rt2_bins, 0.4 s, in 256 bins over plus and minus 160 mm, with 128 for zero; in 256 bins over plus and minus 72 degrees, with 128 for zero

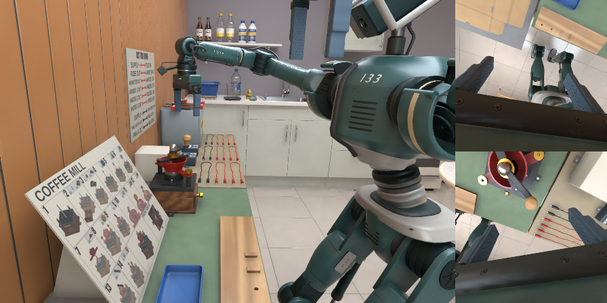R 496 -391 1074, 0 0 -100, 49 -87 0, 110. L 350 261 1249, 0 0 -100, 0 -100 0, 110. Base. Camera 541 684 1224, -17 -95 -26, -99 17 3

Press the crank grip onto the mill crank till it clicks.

1 128 128 128 128 128 128 1 128 128 128 128 128 128 0 128 128 128
